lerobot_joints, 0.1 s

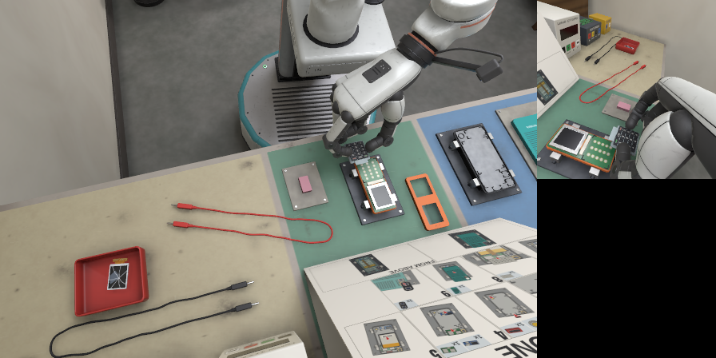R joints -9 -9 127 -68 63 111, 554 -67 56, 37 2 -93, 12 -99 3, 16, tips 24 40 154, 25 90 157, 9 64 89, -14 60 79, -31 59 72. Torso joints 301. Camera 797 -280 605, -35 5 -94, 11 99 1
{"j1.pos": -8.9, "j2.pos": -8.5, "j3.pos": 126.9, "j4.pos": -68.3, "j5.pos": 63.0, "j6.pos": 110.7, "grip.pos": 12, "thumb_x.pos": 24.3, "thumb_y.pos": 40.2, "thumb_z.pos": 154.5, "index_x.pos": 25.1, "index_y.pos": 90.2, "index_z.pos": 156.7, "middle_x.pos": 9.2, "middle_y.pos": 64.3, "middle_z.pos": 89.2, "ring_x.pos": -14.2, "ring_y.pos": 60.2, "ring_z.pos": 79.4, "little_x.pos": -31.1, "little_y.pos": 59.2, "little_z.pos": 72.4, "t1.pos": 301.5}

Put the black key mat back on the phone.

{"j1.pos": -11.4, "j2.pos": -3.9, "j3.pos": 123.2, "j4.pos": -68.8, "j5.pos": 64.1, "j6.pos": 113.0, "grip.pos": 0, "thumb_x.pos": 25.1, "thumb_y.pos": 46.8, "thumb_z.pos": 152.4, "index_x.pos": 26.0, "index_y.pos": 84.0, "index_z.pos": 154.3, "middle_x.pos": 9.2, "middle_y.pos": 64.4, "middle_z.pos": 89.2, "ring_x.pos": -15.1, "ring_y.pos": 61.6, "ring_z.pos": 78.7, "little_x.pos": -30.2, "little_y.pos": 58.5, "little_z.pos": 72.4, "t1.pos": 301.5}
